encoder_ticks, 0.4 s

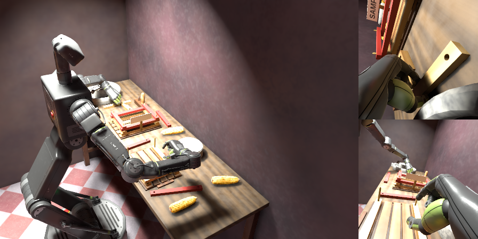R joints 25 55 -20 69 132 -98 -70, 392 -321 179, -28 62 -73, 31 78 54, 23, tips 15 20 124, 15 73 126, 7 43 74, -10 40 66, -22 39 60. L joints 40 49 -21 24 100 -81 -149, 488 532 17, 50 1 -87, -1 100 0, 12, tips 15 -26 125, 16 -63 126, 7 -44 73, -10 -40 65, -21 -39 58. Torso joints 447. Base. Camera -263 -1386 1175, 48 70 -53, 84 -54 5
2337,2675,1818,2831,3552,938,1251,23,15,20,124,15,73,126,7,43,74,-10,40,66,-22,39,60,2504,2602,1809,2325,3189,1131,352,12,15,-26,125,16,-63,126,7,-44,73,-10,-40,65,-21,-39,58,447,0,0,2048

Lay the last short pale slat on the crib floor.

2336,2676,1819,2833,3553,938,1251,23,15,20,124,15,73,126,7,43,74,-10,40,66,-21,39,60,2442,2657,1826,2479,3220,1134,452,0,16,-41,121,17,-51,122,7,-44,69,-10,-40,61,-21,-40,55,447,0,0,2048
